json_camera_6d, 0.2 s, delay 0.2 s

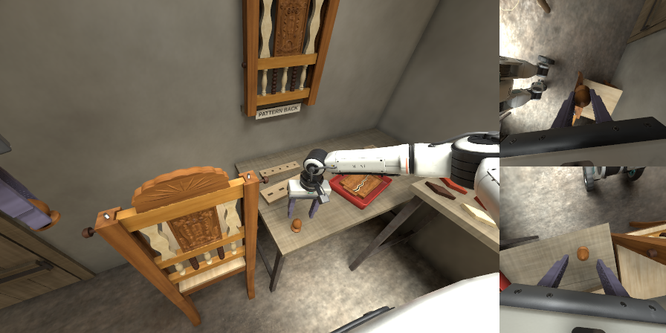R 192 181 692, 0 75 66, -100 -1 1, 69. L -388 85 331, 1 75 66, -76 -42 49, 35. Base. Head -20 41. Camera 695, 0 -75 -66
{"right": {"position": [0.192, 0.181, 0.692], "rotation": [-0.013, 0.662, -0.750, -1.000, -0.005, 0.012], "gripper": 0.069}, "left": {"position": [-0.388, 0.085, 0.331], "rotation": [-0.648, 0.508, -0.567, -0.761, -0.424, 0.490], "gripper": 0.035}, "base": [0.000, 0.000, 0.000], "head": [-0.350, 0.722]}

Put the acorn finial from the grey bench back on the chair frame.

{"right": {"position": [0.192, 0.210, 0.718], "rotation": [-0.014, 0.662, -0.749, -1.000, -0.006, 0.013], "gripper": 0.060}, "left": {"position": [-0.388, 0.085, 0.331], "rotation": [-0.648, 0.508, -0.567, -0.761, -0.424, 0.490], "gripper": 0.024}, "base": [0.000, 0.000, 0.000], "head": [-0.349, 0.722]}
